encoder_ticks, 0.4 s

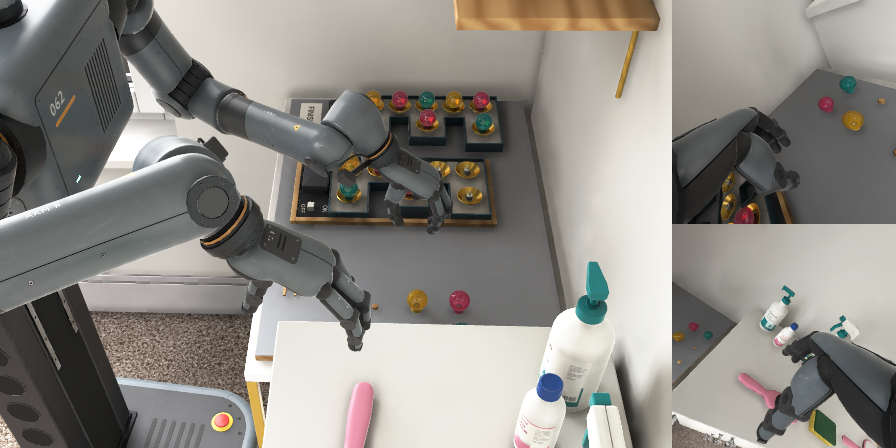R joints 71 111 -58 131 -93 61 -134, 450 -241 1161, -1 -1 -100, 100 1 -1, 96, tips 17 -13 122, 29 106 123, 6 107 125, -18 107 121. L joints 5 25 -27 110 4 -70 34, 544 187 876, 1 2 -100, -100 3 -1, 39, tips 16 -19 124, 26 -74 125, 6 -74 124, -13 -40 67. Torso joints 728. Camera 586 -766 1850, -13 68 -72, 99 15 -3
2858,3309,1385,3536,994,2744,519,96,17,-13,122,29,106,123,6,107,125,-18,107,121,2100,2335,1743,3302,2092,1253,2433,39,16,-19,124,26,-74,125,6,-74,124,-13,-40,67,728

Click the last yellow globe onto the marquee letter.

2858,3309,1385,3536,995,2743,519,96,17,-13,122,29,106,124,6,107,125,-18,107,121,2182,2313,1665,3256,2169,1286,2330,38,16,-19,124,26,-74,125,6,-74,124,-13,-40,67,729
